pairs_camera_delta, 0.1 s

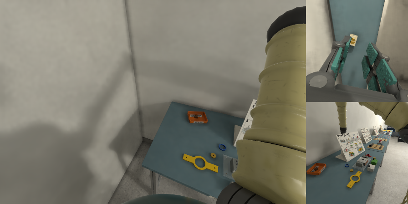R 795 136 779, 6 75 66, -66 52 -54, 34. Base. Camera 700, -2 -77 -64

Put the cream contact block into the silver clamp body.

position x=+2 y=+12 z=+15 rotation rx=+0.3 ry=+0.2 rz=+0.1 grip=+1 | base forward=+0 left=+0 turn_left=+0.0
